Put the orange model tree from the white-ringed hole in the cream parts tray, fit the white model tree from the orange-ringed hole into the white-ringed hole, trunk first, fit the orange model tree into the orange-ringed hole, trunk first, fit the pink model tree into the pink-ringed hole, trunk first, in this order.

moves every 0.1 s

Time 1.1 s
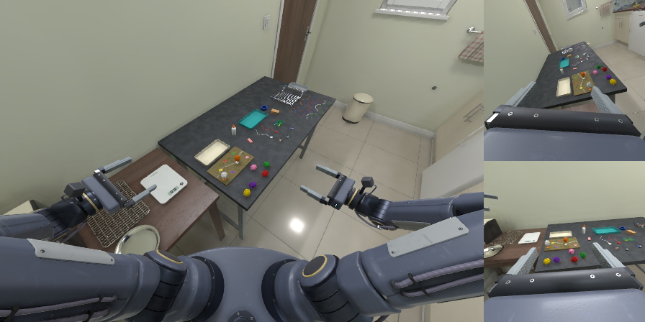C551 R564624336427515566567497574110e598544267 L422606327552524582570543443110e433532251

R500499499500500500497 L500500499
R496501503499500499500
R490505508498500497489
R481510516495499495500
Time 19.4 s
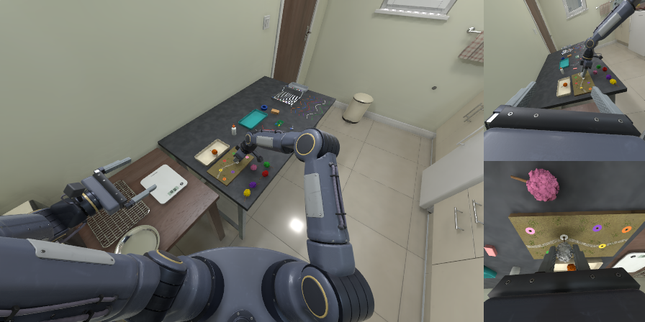C551 R494674400462589525445501416033e554580330 L422606326552524582570543443110e434532250

hold
R501500499500500500514
hold
hold
hold
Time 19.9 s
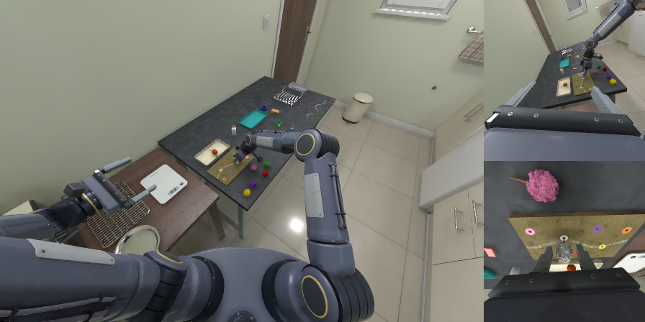C551 R494674399462589525445500416047e554580330 L422606326552524582570543443110e434532250

hold
hold
hold
R502493498
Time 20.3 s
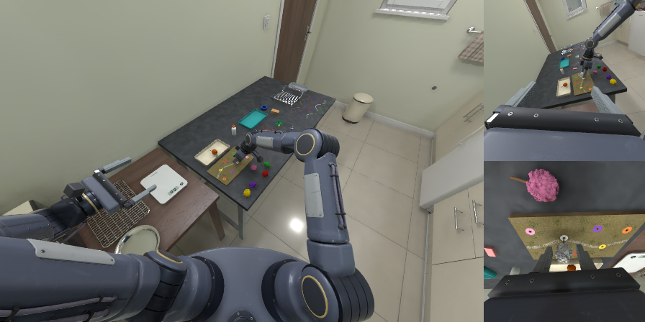C551 R495674399462589525445500416047e554580330 L422606326552524582570543443110e434532250

R504486496
R507476494
R509468494499502501500
R505468495496511504500
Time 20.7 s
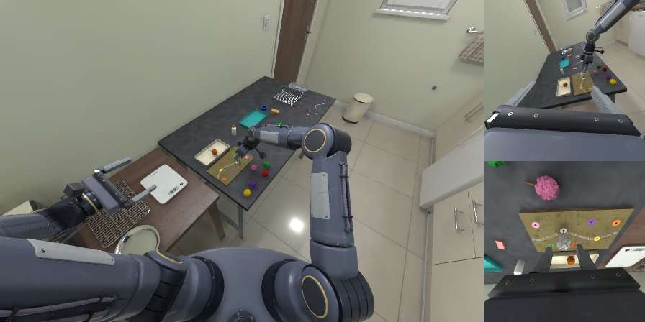C551 R497665398462589525444500417047e557573326 L422606326552524582570543443110e434532250

R499472498492521507500
R492482501488531511500
R487490505485539514500
R484495506484543516500
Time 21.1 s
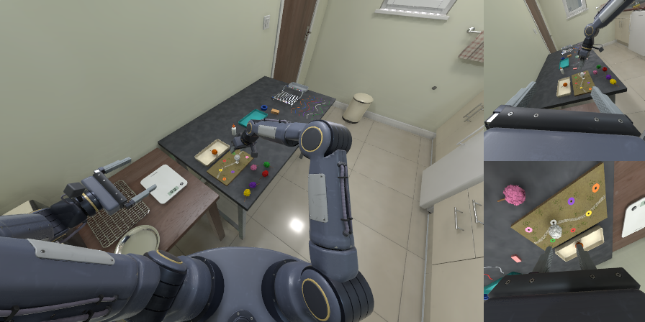C551 R493657399460587528413473459047e552568323 L422606326552524582570543443110e434532251

R484496505484543516500
R484497505483543517500
R483498506483543518500
R484499506483542518500
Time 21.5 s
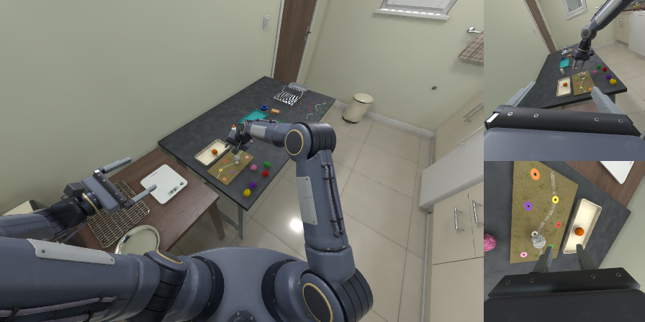C551 R486656402458584533419449527047e543567322 L422606326552524582570543443110e434532250

R484498506482543519500
R484499505482542520500
R484499506483542520500
R485501506482542520500
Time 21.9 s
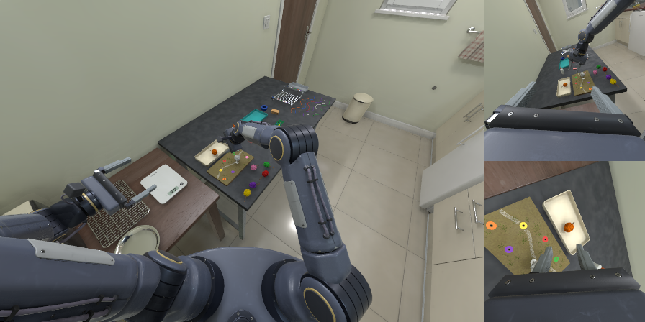C551 R478656405456581538471447580047e533569320 L422606326552524582570543443110e434532250

R485502506482540521500
R484509506482540522500
R484516505482540522500
R485520505482539522500
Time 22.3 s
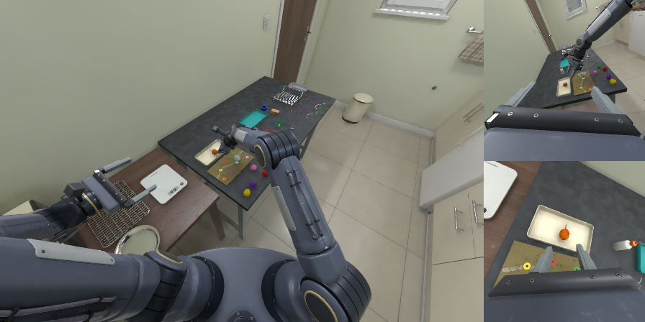C551 R472660407455579542531470590047e524573320 L422606326552524582570543443110e434532250

R487520505484535520500
R491515504488526515500
R493510502492517511500
R497504500497508506500
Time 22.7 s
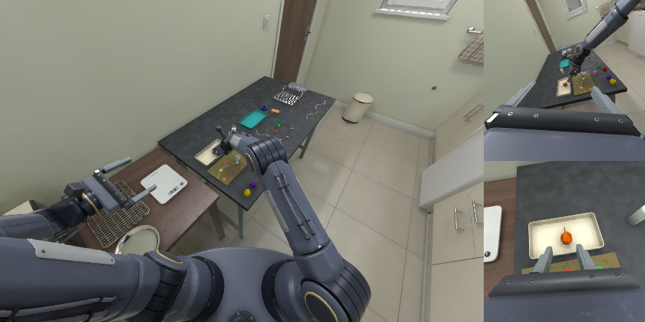C551 R467668409454576545570500572047e518580321 L422606326552524582570543443110e434532250

R500501499
R502498499500500500500
hold
hold
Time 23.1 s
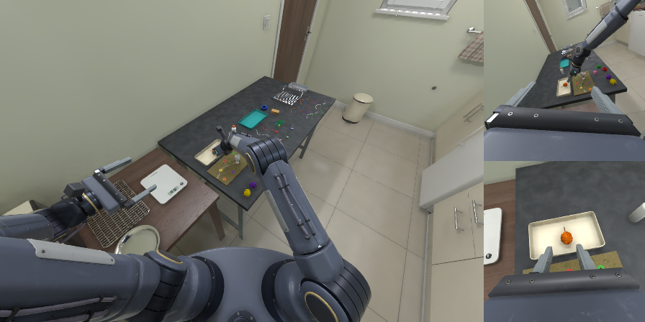C551 R467668409454576546570500571047e518580321 L422606326552524582570543443110e434532250

R500503504500496500500
R498508509500493500500
R494515513500492500500
R490520515501492500500
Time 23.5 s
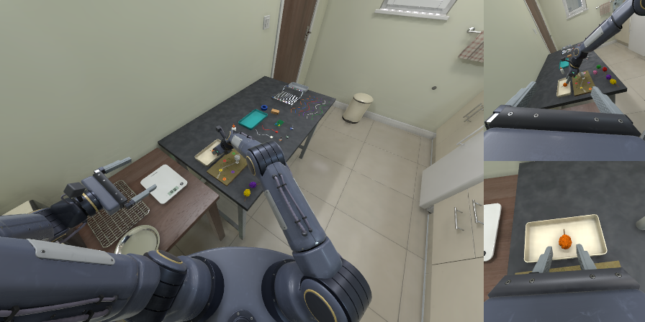C551 R464673414450576541563500578047e519588325 L422606326552524582570543443110e434532250

R488521513
R488519510
R491513507
R495507503
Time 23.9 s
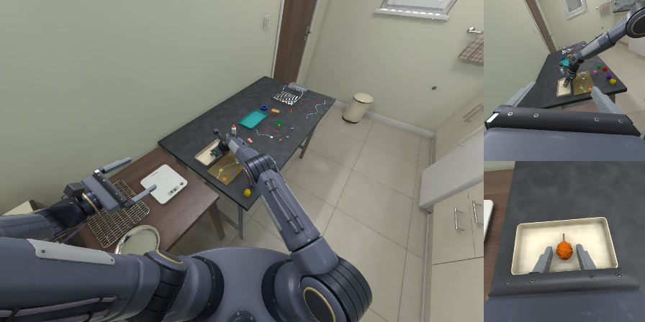C551 R460680418449576540561500579047e517604328 L422606326552524582570543443110e434532250

R498502501
R501500500500500500500
hold
R501499499500500500481
hold
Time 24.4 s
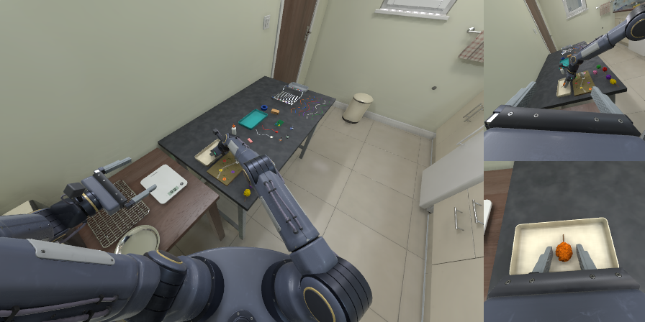C551 R459681419449576540561500579047e517606328 L422606326552524582570543443110e434532250

hold
hold
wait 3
R501499499500500500495
hold
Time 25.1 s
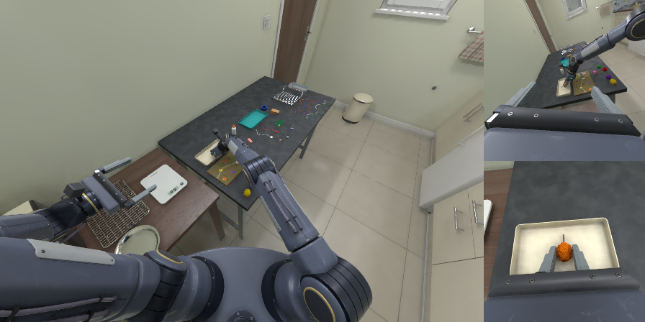C551 R459681419449576540561500579031e517606328 L422606326552524582570543443110e434532250

hold
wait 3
R502499498
hold
hold
